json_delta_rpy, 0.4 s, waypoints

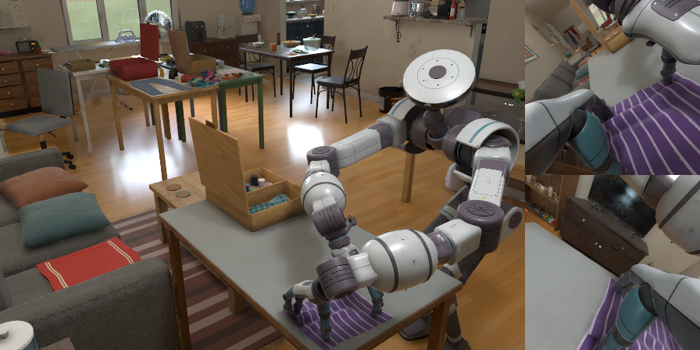R 737 367 20, 0 1 -100, -20 98 1, 112, tips 21 -8 153, 30 122 155, 6 126 155. L 921 391 20, 1 0 -100, -20 98 -1, 110, tips 21 6 153, 30 -122 155, 5 -126 155. Base. Camera 1440 1294 915, -36 -84 -40, -91 41 -3

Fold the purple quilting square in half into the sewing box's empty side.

{"right": {"position": {"x": 0.4, "y": 0.3, "z": -1.9}, "rotation": {"roll": -0.3, "pitch": 0.0, "yaw": 0.0}, "grip": 0.89, "thumb": {"thumb_x": 0.0, "thumb_y": 6.6, "thumb_z": 1.3}, "index": {"index_x": -0.5, "index_y": -4.6, "index_z": 1.0}, "middle": {"middle_x": 0.0, "middle_y": -1.3, "middle_z": 0.0}}, "left": {"position": {"x": 0.9, "y": -0.7, "z": -2.2}, "rotation": {"roll": 0.2, "pitch": 0.2, "yaw": 0.0}, "grip": 0.95, "thumb": {"thumb_x": 0.1, "thumb_y": 1.5, "thumb_z": 0.0}, "index": {"index_x": -0.1, "index_y": -1.0, "index_z": 0.0}, "middle": {"middle_x": 1.0, "middle_y": -2.5, "middle_z": -1.0}}, "base": {"forward": 0.5, "left": -0.5, "turn_left": 0.0}}
